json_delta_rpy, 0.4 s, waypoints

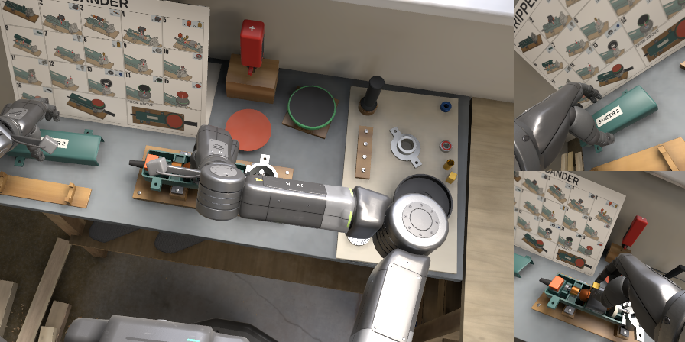R 469 83 135, 8 34 -94, 100 -3 7, 2, tips 15 33 124, 16 57 126, 7 45 63, -10 43 56, -22 42 51. L 491 411 63, -1 0 -100, -100 -4 1, 76, tips 15 -1 125, 24 -92 126, 7 -92 126, -10 -40 66, -21 -39 59. Base. Camera 72 -94 1143, 36 5 -93, 16 -99 0

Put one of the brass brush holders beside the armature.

{"right": {"position": {"x": -22.7, "y": 44.7, "z": -26.1}, "rotation": {"roll": 0.0, "pitch": 0.3, "yaw": 1.2}, "grip": 0.00, "thumb": {"thumb_x": 1.3, "thumb_y": 12.9, "thumb_z": -4.1}, "index": {"index_x": 1.7, "index_y": -12.4, "index_z": -4.3}, "middle": {"middle_x": 0.0, "middle_y": 0.0, "middle_z": -0.1}, "ring": {"ring_x": -0.1, "ring_y": 0.3, "ring_z": -0.2}, "little": {"little_x": 0.4, "little_y": 0.0, "little_z": 0.0}}, "left": {"position": {"x": 0.1, "y": 0.1, "z": -0.1}, "grip": 0.80, "thumb": {"thumb_x": 0.1, "thumb_y": -0.1, "thumb_z": 0.0}, "index": {"index_x": 0.0, "index_y": -0.2, "index_z": 0.0}, "middle": {"middle_x": 0.0, "middle_y": -0.1, "middle_z": 0.0}, "ring": {"ring_x": 0.0, "ring_y": 0.0, "ring_z": -0.6}, "little": {"little_x": 0.2, "little_y": 0.0, "little_z": 0.1}}, "base": {"forward": -0.1, "left": 0.1, "turn_left": 0.0}}
